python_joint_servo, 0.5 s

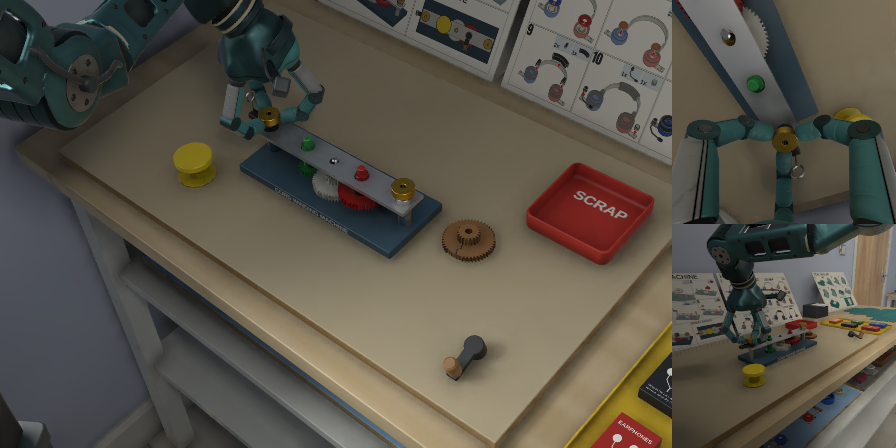R joints 13 23 66 -40 -81 -98, 491 -166 73, 0 0 -100, 2 100 0, 26, tips 0 -22 136, 20 11 136, -17 10 135. Torso joints 813. Base. Camera -441 -454 894, 67 16 -72, 13 -99 -9
arm.servo_j([0.226, 0.393, 1.152, -0.692, -1.420, -1.717])
arm.gripper.move(0.026)
arm.move_thumb(0.000, -0.022, 0.136)
arm.move_index(0.020, 0.011, 0.136)
arm.move_middle(-0.017, 0.010, 0.135)
torso.move(0.813)
base.move(0.000, 0.000, 0.000)

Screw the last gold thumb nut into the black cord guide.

arm.servo_j([0.240, 0.590, 0.805, -0.619, -1.728, -1.084])
arm.gripper.move(0.006)
arm.move_thumb(0.000, -0.013, 0.131)
arm.move_index(0.008, 0.005, 0.129)
arm.move_middle(-0.007, 0.004, 0.129)
base.move(0.000, 0.000, -0.001)
